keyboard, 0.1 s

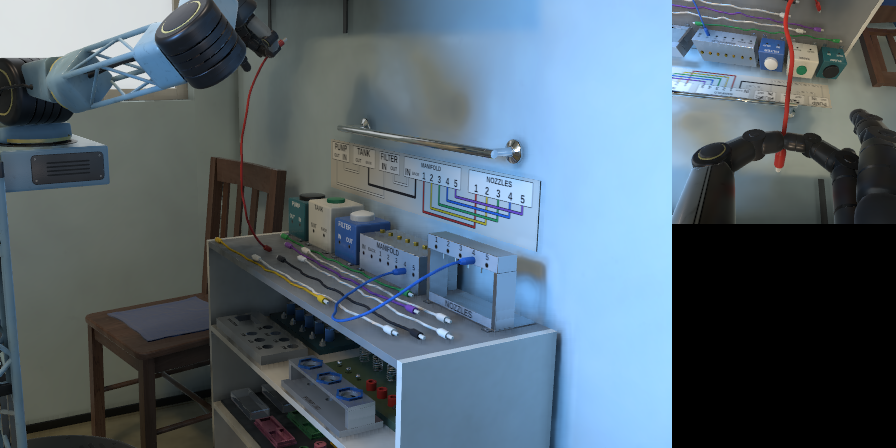R -149 -3 1836, 58 74 35, -53 2 85, 0, tips 0 -11 158, 30 95 177, 0 7 160, -30 95 176. Camera 491, 0 21 98, 100 0 0

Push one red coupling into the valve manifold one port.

> d5 f18 s15 k2 j3
